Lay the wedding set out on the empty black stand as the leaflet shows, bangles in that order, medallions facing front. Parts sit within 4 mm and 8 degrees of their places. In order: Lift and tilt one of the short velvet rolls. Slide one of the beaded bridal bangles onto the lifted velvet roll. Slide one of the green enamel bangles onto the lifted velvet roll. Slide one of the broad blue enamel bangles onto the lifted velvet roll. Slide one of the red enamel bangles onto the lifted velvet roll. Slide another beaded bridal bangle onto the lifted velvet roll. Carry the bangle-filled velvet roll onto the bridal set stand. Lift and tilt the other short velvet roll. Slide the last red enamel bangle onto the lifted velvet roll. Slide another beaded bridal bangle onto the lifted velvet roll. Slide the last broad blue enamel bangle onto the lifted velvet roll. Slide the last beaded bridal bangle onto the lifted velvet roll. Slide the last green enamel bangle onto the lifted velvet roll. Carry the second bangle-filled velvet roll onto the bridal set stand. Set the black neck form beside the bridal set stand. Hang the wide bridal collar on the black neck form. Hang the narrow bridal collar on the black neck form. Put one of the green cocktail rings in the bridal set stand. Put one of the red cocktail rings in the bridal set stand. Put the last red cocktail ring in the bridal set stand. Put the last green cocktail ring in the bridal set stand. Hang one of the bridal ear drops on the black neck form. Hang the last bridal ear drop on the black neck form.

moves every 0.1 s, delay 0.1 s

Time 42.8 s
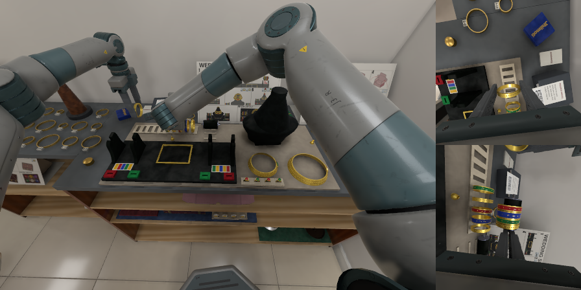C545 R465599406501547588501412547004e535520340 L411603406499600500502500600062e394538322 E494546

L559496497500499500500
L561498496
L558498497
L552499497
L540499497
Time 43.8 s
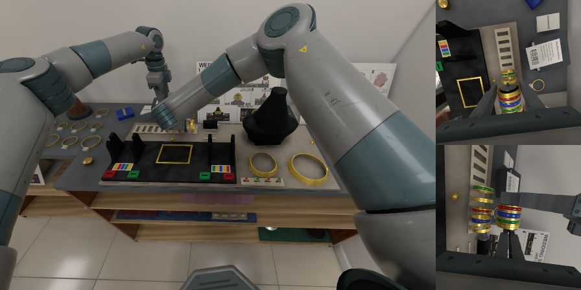C545 R465599406501547588501412547004e535520340 L444601405499600500501500600062e407537328 E494546

hold
hold
hold
hold
L501499498501500500513
hold
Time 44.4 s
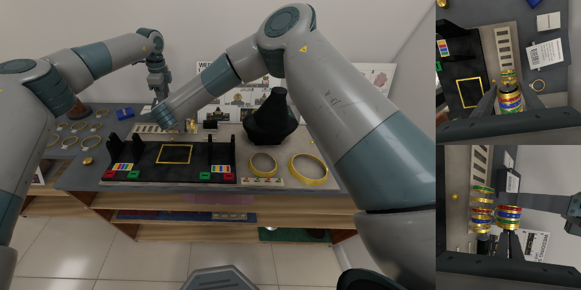C545 R465599406501547588501412547004e535520340 L444602405499600500501500600062e407538328 E494546

hold
hold
L503499499
L507499498
L513500498
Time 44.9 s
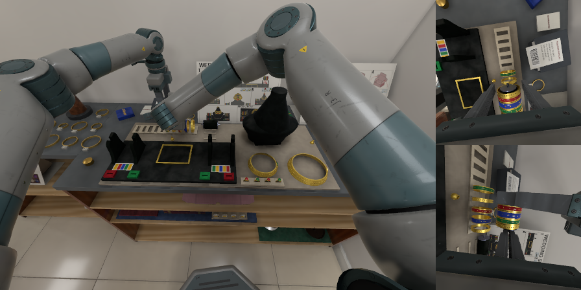C545 R465599406501547588501412547004e535520340 L444602405500600501501499600075e407538328 E494546

L520500498
L522501498
L520500498
L513500498
L508499499
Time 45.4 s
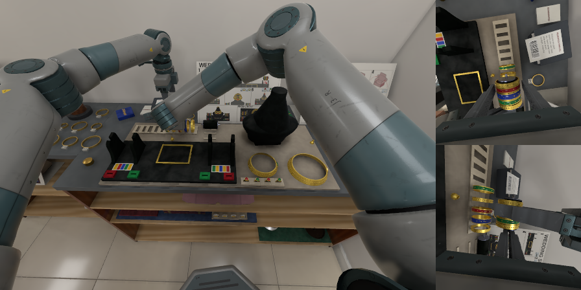C545 R465599406501547588501412547004e535520340 L451603405499600501501499600075e411538329 E494546

hold
hold
hold
L500499498500500500480
hold
